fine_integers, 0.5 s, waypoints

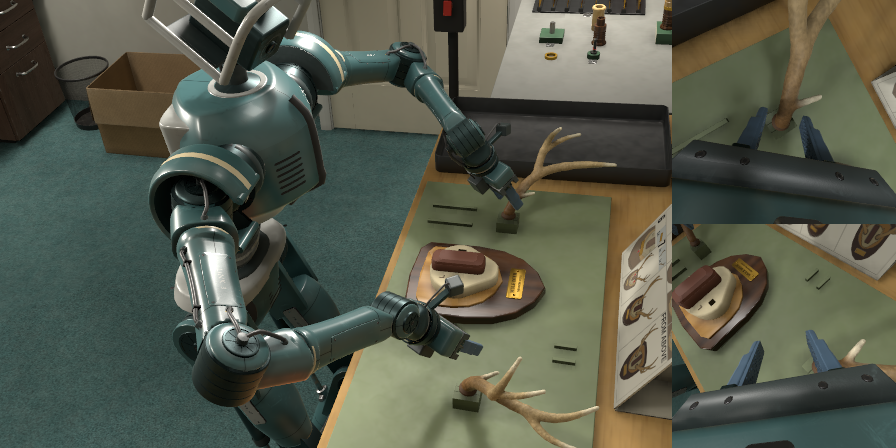R 431 -134 107, 37 58 -73, 84 -54 -1, 60. L 448 317 87, 38 32 -87, 73 -68 7, 46. Base. Camera 629 -1127 1118, -30 75 -60, 95 30 -10
43102,-13390,10716,-23028,-12595,-9144,5976,44825,31734,8743,-26548,-11898,-7351,4623,0,0,0

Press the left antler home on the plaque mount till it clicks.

43097,-13393,10719,-23028,-12595,-9146,5976,45576,32360,7058,-26555,-11903,-7372,4623,1,-1,-1
